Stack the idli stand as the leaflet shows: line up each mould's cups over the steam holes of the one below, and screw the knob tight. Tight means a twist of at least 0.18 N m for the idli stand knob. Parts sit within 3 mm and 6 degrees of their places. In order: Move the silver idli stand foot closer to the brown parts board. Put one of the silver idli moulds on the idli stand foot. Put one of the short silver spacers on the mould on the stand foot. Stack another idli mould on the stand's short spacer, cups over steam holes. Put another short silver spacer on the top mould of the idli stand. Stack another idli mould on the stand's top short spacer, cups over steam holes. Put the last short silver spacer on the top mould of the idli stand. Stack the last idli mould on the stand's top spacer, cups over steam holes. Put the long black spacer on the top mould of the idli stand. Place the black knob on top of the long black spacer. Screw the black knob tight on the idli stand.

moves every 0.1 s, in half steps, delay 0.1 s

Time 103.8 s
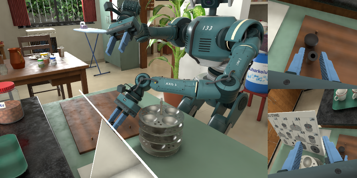C523 R485532410473559424417526550045e512530520 L476605413437569464448498585033e583569414

L500500498502500500467
hold
L500500500500500500500
hold
hold
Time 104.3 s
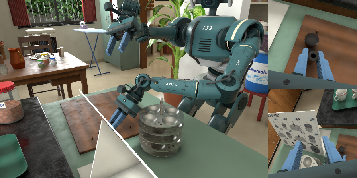C523 R485532410473559424417526550045e512530520 L476605413437569464448497585019e584569414

hold
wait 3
L500490500
L500480500
L500466498
L502454500
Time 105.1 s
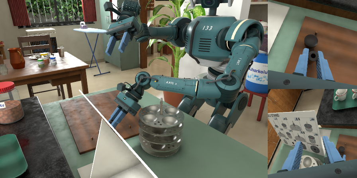C523 R485532410473559424417526550045e512530520 L476603413438569464448498585018e583568413

L510440512
L523432523
L543426524
L563424518
L576426509
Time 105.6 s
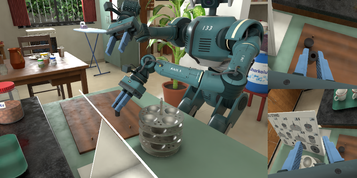C523 R485532410473559424417527550045e512530520 L483585417437569464448498586018e585563409

L584434503
L590440495
L592444488
L593448480
L593452470
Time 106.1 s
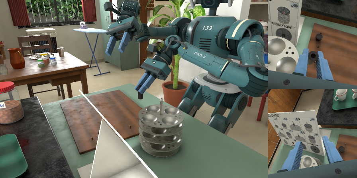C523 R485532410473559424417527550045e512530520 L506568417437569464449497586018e600556400

L590458456
L582462445
L560472444
L538484450
L519494469
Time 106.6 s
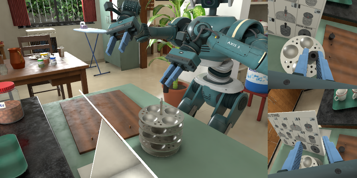C523 R485532410473559424417526550045e512530520 L526558404437569464449498586018e622549393

hold
hold
hold
hold
L484502491
L467506481
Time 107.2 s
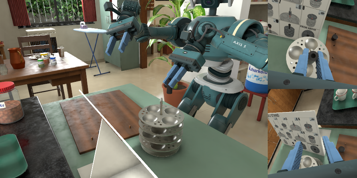C523 R485532410473559424417526550045e512530520 L527558401437569464448498586018e626548393

L465508479
L473506485
L486502491
L494500496
L498502498
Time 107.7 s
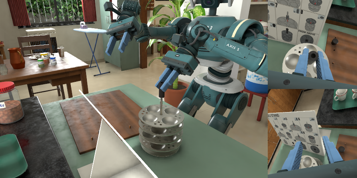C523 R485532410473559424417526550045e512530520 L521559397437569464448498586018e621550393

L500506500
L500510500
L500512500
L500514500
L502518500
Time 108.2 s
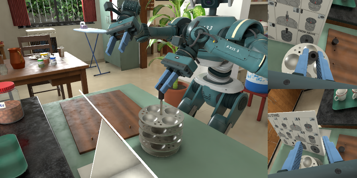C523 R485532410473559424417526550045e512530520 L520561397437569464448498586018e622550393

L500516500
L500514500
hold
hold
hold
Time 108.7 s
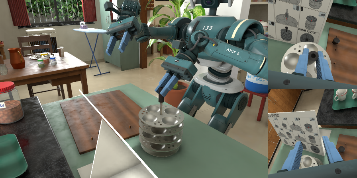C523 R485532410473559424417526550045e512530520 L520563397437568464448498586018e623551393

L498506498
L496504496
L500504496
L504504498
L504506502
L500506506
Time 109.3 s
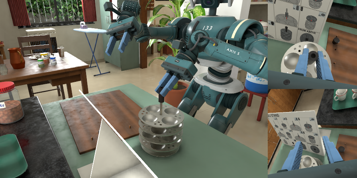C523 R485532410473559424417527550045e512530520 L521563397437568464449497586018e623551393

L498508502
L496508498
L498502496
hold
hold
L500512498
